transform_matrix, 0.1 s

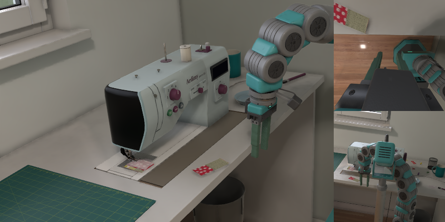R 255 311 52, 9 -2 -100, -8 -100 2, 37. Camera -209 1305 621, 56 -74 -38, -82 -57 -10
matrix: 0.992 -0.083 0.094 0.255 -0.081 -0.996 -0.023 0.311 0.095 0.016 -0.995 0.052; gripper: 0.037

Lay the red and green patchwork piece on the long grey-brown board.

matrix: 0.969 -0.163 0.188 0.275 -0.156 -0.986 -0.051 0.337 0.194 0.020 -0.981 0.089
